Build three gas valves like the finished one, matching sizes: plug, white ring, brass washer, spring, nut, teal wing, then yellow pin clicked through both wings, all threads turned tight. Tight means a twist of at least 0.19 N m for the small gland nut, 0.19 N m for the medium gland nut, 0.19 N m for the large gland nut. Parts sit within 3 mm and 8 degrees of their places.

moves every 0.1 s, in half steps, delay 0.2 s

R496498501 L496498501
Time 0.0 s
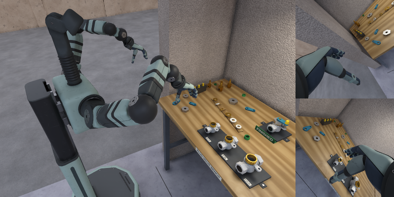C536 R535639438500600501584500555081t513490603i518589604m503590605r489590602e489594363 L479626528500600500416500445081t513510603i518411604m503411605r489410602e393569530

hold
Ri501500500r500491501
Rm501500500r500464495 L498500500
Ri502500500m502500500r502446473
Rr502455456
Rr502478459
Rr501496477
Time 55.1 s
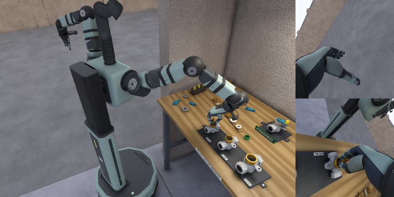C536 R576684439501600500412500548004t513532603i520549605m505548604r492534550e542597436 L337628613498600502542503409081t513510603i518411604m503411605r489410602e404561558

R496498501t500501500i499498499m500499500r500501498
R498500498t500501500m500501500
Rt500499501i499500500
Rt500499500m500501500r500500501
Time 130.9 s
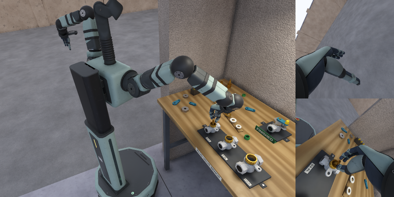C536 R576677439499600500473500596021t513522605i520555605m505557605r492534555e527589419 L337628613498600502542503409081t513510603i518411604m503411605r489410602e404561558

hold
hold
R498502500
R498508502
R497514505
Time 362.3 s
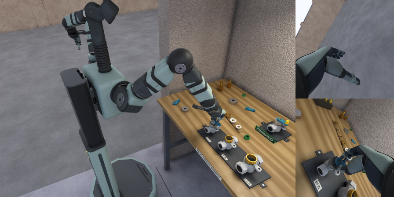C536 R578682439503600502573497569016t512524604i520552605m505552604r492536547e523576407 L362624601499600502523503403081t513510603i518411604m503411605r489410602e417556534

R495500497500530498500
R495500497500534500500
R495500497500534500500
R495500495500534500500
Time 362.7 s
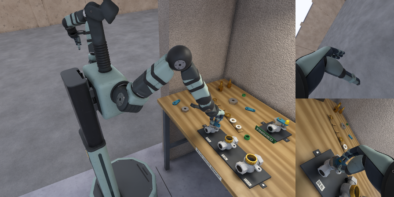C536 R577682439504600500585496553015t511524604i519552605m504553604r492536547e522574411 L362624601499600502523503403081t513510603i518411604m503411605r489410602e417556534

R495498495500534500500
R495498495500534500500
R495498495500532500500
R493498495498528498500
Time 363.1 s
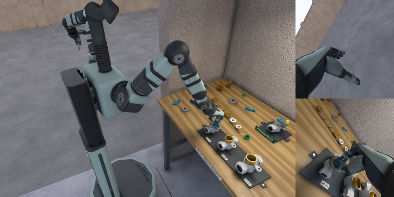C536 R577682439504600499596496528015t510525604i519552605m504554605r492536547e521572418 L362624601499600502523503403081t513510603i518411604m503411605r489410602e417556534

R495498495498518498500t507526489m500485493
R495498495500506500500
R497498496500492502500
R500500498500484502500
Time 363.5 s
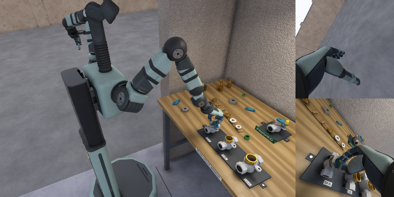C536 R576682438504600498598496518015t511525604i520553605m505554605r492536547e520572423 L362624601499600502523502403081t513510603i518411604m503411605r489410602e417556534

R502500500500480500500
R502500500500482500500
R500500500500488500500i498485494m499487494
R500498500
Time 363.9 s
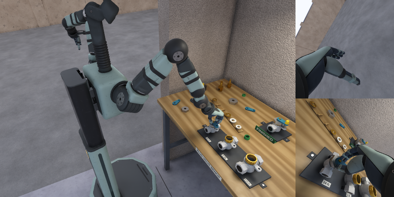C536 R577682438504600499595497531015t513524604i519553605m505552604r492536547e521572419 L362624601499600502523503403081t513510603i518411604m503411605r489410602e417556534

hold
hold
hold
R502500500500490502500t502527489m500488495
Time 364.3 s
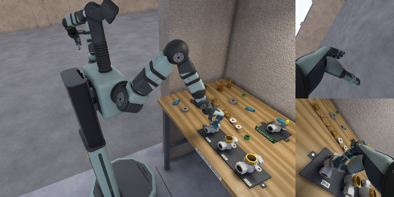C536 R577682438504600499595497532015t513524604i519552605m505552604r492536547e521572418 L362624601499600502523502403081t513510603i518411604m503411605r489410602e417557534

R504500501501478506500
R504500501501470506500
R504500501500468502500
R504500501500470500500
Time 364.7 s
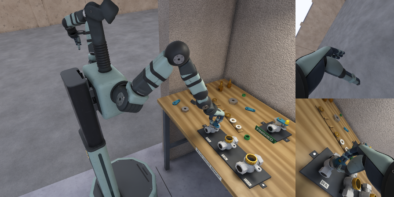C536 R577682439501600499588499547015t513524605i519552605m506551604r492536547e522573414 L362624601499600502523503403081t513510603i518411604m503411605r489410602e417556534

R503500504500472500500
R503500504500482500500
R500500502500496500500m499491495
R498500500500510500500t499529489
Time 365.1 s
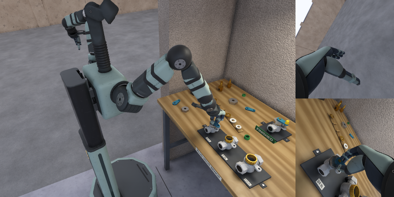C536 R578682439501600499580500560015t515523605i519552605m506550604r492536547e523575410 L362624601499600502523503403081t513510603i518411604m503411605r489410602e417557535

R496500501500520498500
R494500499502526498500
R496500499502524500500
R496500499500516500500
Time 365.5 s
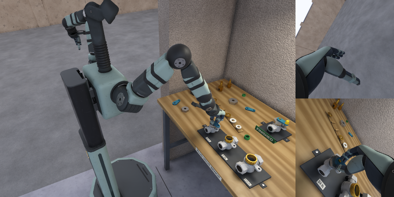C536 R578682439502600499586499550015t513524605i519552605m506551604r492536547e522574413 L362624601499600502523503403081t513510603i518411604m503411605r489410602e417557535

hold
hold
hold
R498498498500506500500t503524491i498488496
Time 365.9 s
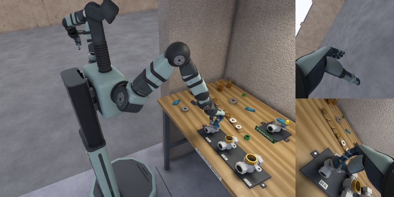C536 R577682439501600499590499544015t511524605i519552605m506552604r492536547e522573414 L362624601499600502523503403081t513510603i518411604m503411605r489410602e417556534

R498498498500514500500t502522492i499489496m498490496
R497500496500516500500t502521493m498491496
R497498496500516500500t502520493i499490496
R498498498t502519494
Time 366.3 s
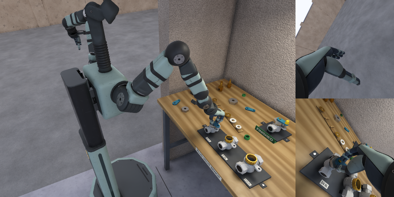C536 R577682439501600499593500537016t511524604i520552605m505552605r492536547e521573417 L362624601499600502523503403081t513510603i518411604m503411605r489410602e417556534

Rt502518494m500492496
Ri498490497m500492497
Ri499491497
Rt502517495
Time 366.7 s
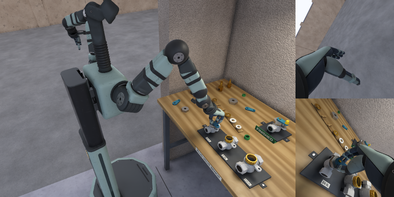C536 R577682439501600499594500533016t511524604i520552605m505553605r492536547e521572418 L362624601499600502523503403081t513510603i518411604m503411605r489410602e417556534

hold
hold
Rt501509498i499495499m500496499
Rt500501500i500501500m500501500
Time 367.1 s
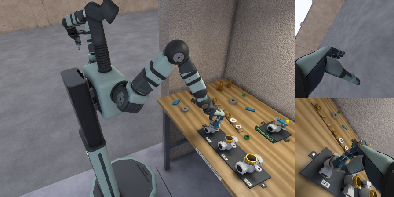C536 R577682439501600499594500533016t511524605i520552605m505553605r492536547e521572418 L362624601499600502523503403081t513510603i518411604m503411605r489410602e417556534

Rt500499500
Ri500501500
R498500498i500501500m500501500
Rt500499500i500501500
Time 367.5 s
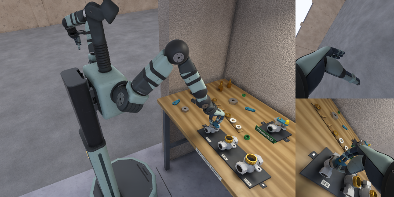C536 R577682439501600499594500533020t511522605i520554605m505555605r492536547e521572418 L362624601499600502523503403081t513510603i518411604m503411605r489410602e417556534

Rt500495500i500505500m500505500
Rt501495500i500506500m500506500r500499504
Rm500505500r500498505
Rt501499500m500502500r500498506
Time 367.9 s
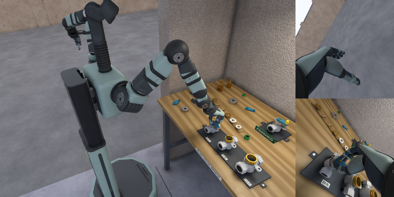C536 R577682439501600499594500533029t512518605i520559605m505560605r492536549e521572418 L362624601499600502523503403081t513510603i518411604m503411605r489410602e417556534

Rr500499504
Rr500499503
R500490498r500500502
R500476498500502500500
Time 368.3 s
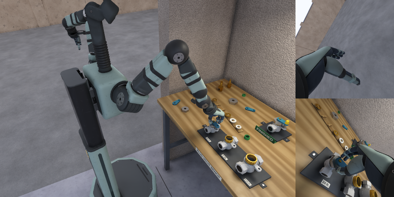C536 R577682439501600499594500533031t512518605i520561605m505561605r492534554e521572418 L362624601499600502523503403081t513510603i518411604m503411605r489410602e417556534

R498464498r500500501
R496460499
R498470498
R500486498
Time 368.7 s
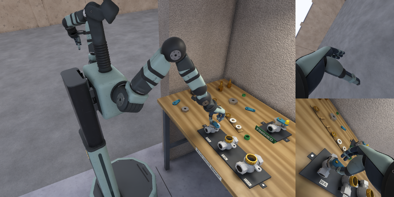C536 R577676439501600498594500533030t512518605i520561605m505561605r492534555e517569418 L362624601499600502523503403081t513510603i518411604m503411605r489410602e417556534

hold
hold
hold
B501500503
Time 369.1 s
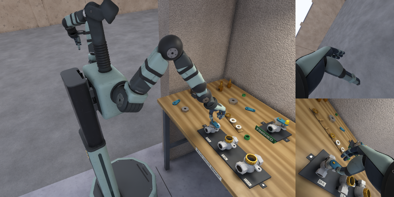C536 R577674439501600498595500533030t512518605i520561605m505561605r492534555e516568418 L362624601499600502523502403081t513510603i518411604m503411605r489410602e417556534

B504498513
B509496528
B514495542
R502502500 B518494553
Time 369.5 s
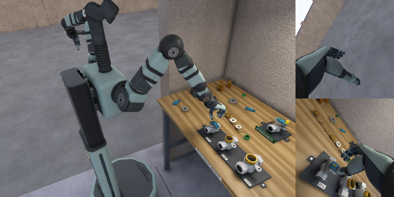C536 R579674444501600499593500536030t512518605i520561605m505561605r492534555e519568421 L358624598499600502527502404081t513510603i518411604m503411605r489410602e416557534

B521493562
B523493570
B524492574
B525492575
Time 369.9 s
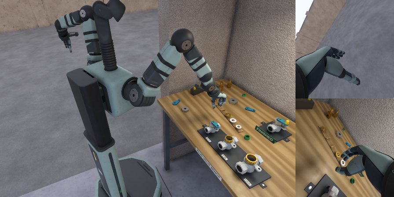C536 R589675479501600499584500555030t512518605i520561605m505561605r492534555e532568440 L341624584498600502546503411081t513510603i518411604m503411605r489410602e411557533

B524492573
B522493568
B519494559
B516495547
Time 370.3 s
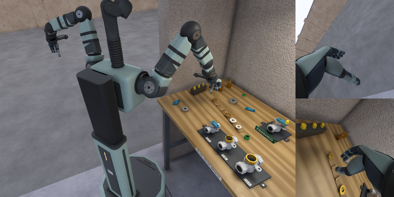C536 R591675511501600499572500569030t512518605i520561605m505561605r492534555e544568466 L328624568498600501562503421081t513510603i518411604m503411605r489410602e405556530

B512496536
B507497522
hold
hold
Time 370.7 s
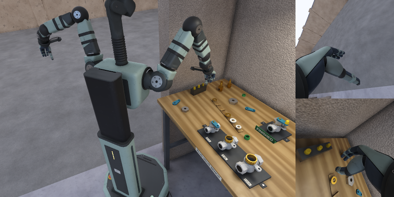C536 R589674531501600499564500577030t512518605i520561605m505561605r492534555e547568480 L321624557498600501570502429081t513510603i518411604m503411605r489410602e402556528

hold
hold
hold
hold
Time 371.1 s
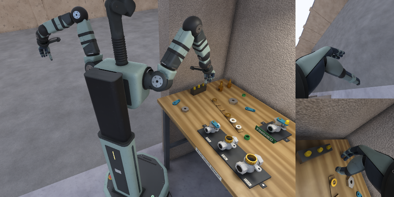C536 R589674530502600499564500577030t512518605i520561605m505561605r492534555e547568480 L321624557498600501570503429081t513510603i518411604m503411605r489410602e402556528

hold
hold
R497504517500496500500
R494510539500492502500t500503500i499498500m500498500
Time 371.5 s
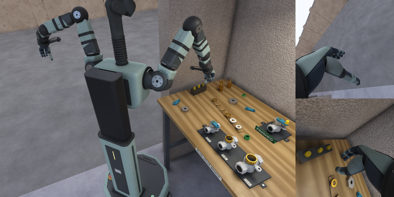C536 R589674530501600499564500577030t512518605i520561605m505561605r492534555e547568480 L321624557498600501570503429081t513510603i518411604m503411605r489410602e402556529

R493518558500488502500i499499500m500499500
R494522564502486500500t501507498i499497499m500497499r500500499
R493522556502488500500t500502500i500499500m500499500r500500501
R494520539502492502500t500502500r500500501
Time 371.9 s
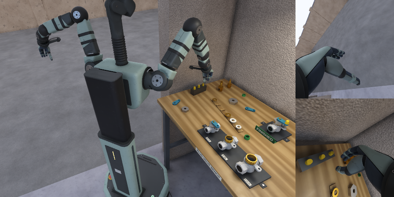C536 R587678541501600499557500582026t512521605i519559605m505559605r492534555e549572487 L321624557498600501570502429081t513510603i518411604m503411605r489410602e402557529

R495518521t500507499i500497500m500497499r500500499
R499518506500498500500t500499500i500499500m500499500r499500500
R500512500t500501500i500499500m500499500
Rt500496501r500500501
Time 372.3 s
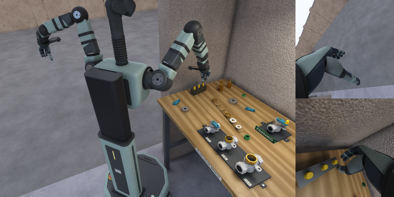C536 R586683547500600500554500584018t513526604i520557605m505557604r492534555e551576492 L321624557498600501570503429081t513510603i518411604m503411605r489410602e402556528

hold
R500498498
Rt500499500
R500498498
hold
R501502504502498500500
R500508510
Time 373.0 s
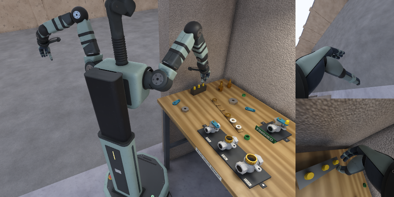C536 R586683547500600500554500584023t513522605i520557605m505557605r492534556e551577493 L321624557498600501570502429081t513510603i518411604m503411605r489410602e402556528

R501518508
R500524502
R500526498
R500524498t500502500i500499500m500499500
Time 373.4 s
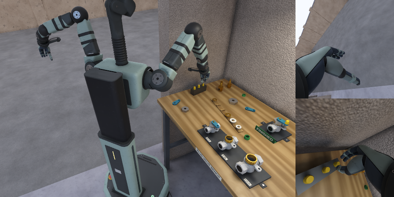C536 R587687549500600500553500585023t513522605i520557605m505557605r492534556e553579495 L321624557498600501570502429081t513510603i518411604m503411605r489410602e402556528

R500516498t500505500i500496500m500495500
Rt500505500
R500500498t500505500i500495500m500495500
Rt500505500i500495500m500495500
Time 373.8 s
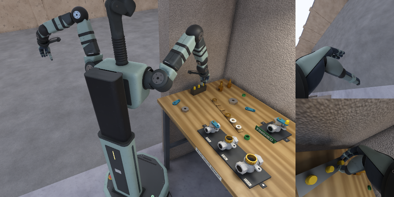C536 R587690549500600500553500585016t513525605i520555605m505554605r492534556e554582496 L321624557498600501570503429081t513510603i518411604m503411605r489410602e402556528

Rt500505500i500495500m500495500
Rt500503500i500495500m500495500
Rt500500499i500495500m500501500
Rt500503499i500499500m500499499
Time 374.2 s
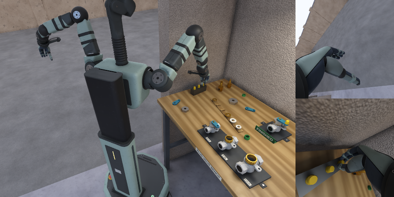C536 R587690549500600501553500585009t513528605i520549606m505550606r492534556e554582496 L321624557498600501570503429081t513510603i518411604m503411605r489410602e402556528

R500496498t501509497i500498499m500496498r500500499
R500490498t501514496i499497498m500493497r500500497
R500478498i499496498
R500468498t501511497
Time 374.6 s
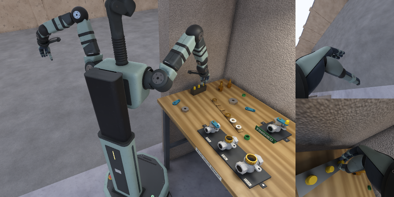C536 R587689549500600500553500585007t513530604i520549605m506550605r492534554e554581496 L321624557498600501570502429081t513510603i518411604m503411605r489410602e402556528

R499460496r500500498
R499458496r500500498
R500460498
R500466498r500500498
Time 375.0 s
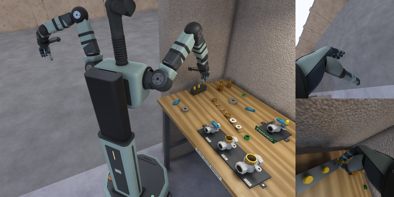C536 R587682549500600501553499585007t513530605i520549605m506550605r492534552e551576493 L321624557498600501570503429081t513510603i518411604m503411605r489410602e402556528

R500478498
hold
Rr500501498
hold
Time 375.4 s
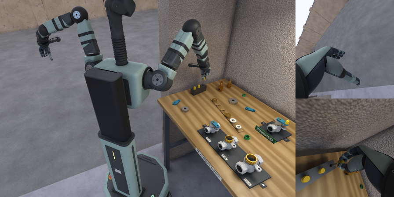C536 R587677549500600500553500585007t513530605i520549605m506550605r492534549e549574491 L321624557498600501570502429081t513510603i518411604m503411605r489410602e402556528

R499498496500502500500
R497488478500514500500r500501498
R495476458500528500500
R493474430500546500500
R492478408500560500500
R492482396500566500500
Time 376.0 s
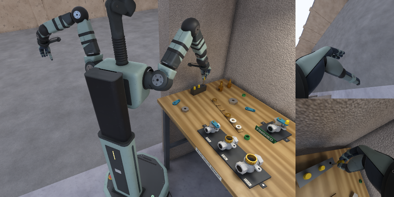C536 R586674541500600500569500573007t513530605i520549605m506550605r492536547e544569488 L321624557498600501570503429081t513510603i518411604m503411605r489410602e402556528

R494484398500568500500
R494486400498568500500t500513496i499494498m499493497r500501500
R497488401498568502500t501514495m499492497
R499488403500568500500t501515495i499493498
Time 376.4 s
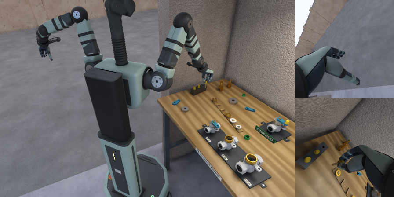C536 R585671522500600500593500537007t513530605i520549605m506550605r492536547e533562486 L321624557498600501570503429081t513510603i518411604m503411605r489410602e402556529

R501488403500570500500t501512496i499495498
R503488404498570500500t501513495i498494498
R505490406498570500500t500512496i498495498
R505492406498568500500t500511496m500493497
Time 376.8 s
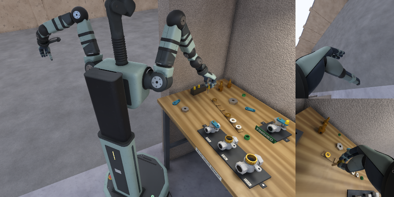C536 R585668499499600499598501481006t513530605i520548605m505550606r492536547e528560486 L321624557498600501570502429081t513510603i518411604m503411605r489410602e402556529

R505492404498568500500t500510497i499496498m500494497
R502492400498568500500
R498492395498568500500
R491494392498568500500
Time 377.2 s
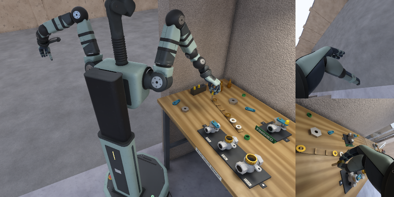C536 R586666482499600498581500441006t513530605i519548605m505550606r492536547e529560484 L321624557498600501570502429081t513510603i518411604m503411605r489410602e402556529

R484494389498568500500e522502484
R478496388498568500500e513506506
R475498393496566501500e516510514
R474498401496562499500e522514511
